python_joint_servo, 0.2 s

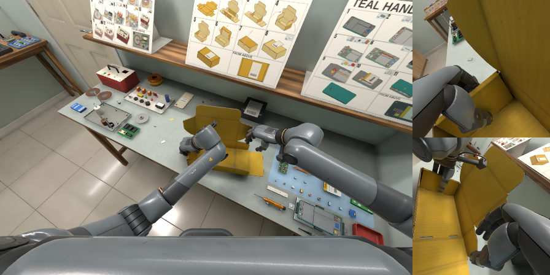R joints -1 66 -28 128 49 -39 7, 482 -204 915, 11 9 -99, 75 65 15, 31, tips 16 23 124, 26 71 125, 6 70 124, -15 71 121. L joints 15 1 -43 86 -20 -104 116, 507 64 827, 8 -14 -99, -32 -94 10, 26, tips 18 -25 123, 25 -66 125, 6 -70 124, -14 -63 121. Torso joints 725. Base. Head 0 54. Camera 123 0 1470, 58 0 -81, 0 -100 0
right.servo_j([-0.011, 1.150, -0.485, 2.226, 0.850, -0.686, 0.121])
right.gripper.move(0.031)
right.move_thumb(0.016, 0.023, 0.124)
right.move_index(0.026, 0.071, 0.125)
right.move_middle(0.006, 0.070, 0.124)
right.move_ring(-0.015, 0.071, 0.121)
left.servo_j([0.267, 0.024, -0.744, 1.496, -0.341, -1.811, 2.024])
left.gripper.move(0.026)
left.move_thumb(0.018, -0.025, 0.123)
left.move_index(0.025, -0.066, 0.125)
left.move_middle(0.006, -0.070, 0.124)
left.move_ring(-0.014, -0.063, 0.121)
torso.move(0.725)
base.move(0.000, 0.000, 0.000)
head.move(0.000, 0.949)

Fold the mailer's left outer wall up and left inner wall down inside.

right.servo_j([-0.010, 1.150, -0.486, 2.225, 0.852, -0.686, 0.120])
right.move_ring(-0.015, 0.070, 0.121)
left.servo_j([0.270, 0.023, -0.741, 1.490, -0.336, -1.812, 2.021])
left.gripper.move(0.027)
left.move_thumb(0.018, -0.024, 0.123)
left.move_index(0.025, -0.064, 0.125)
